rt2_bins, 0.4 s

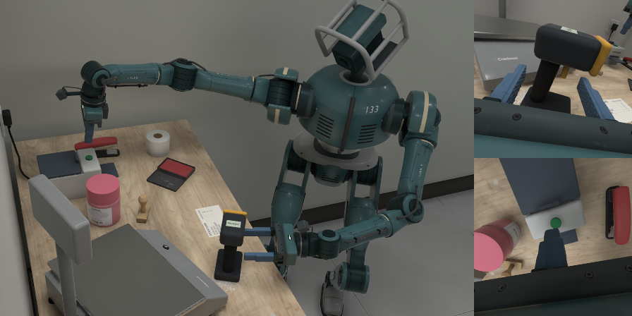R 369 -733 933, 7 -13 -99, -88 -48 0, 0. L 587 -211 860, 24 -97 -5, -97 -24 1, 76. Camera 1659 -121 1890, -81 -11 -58, -20 98 9

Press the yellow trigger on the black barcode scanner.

0 128 128 128 128 128 128 253 136 98 126 128 128 130 79
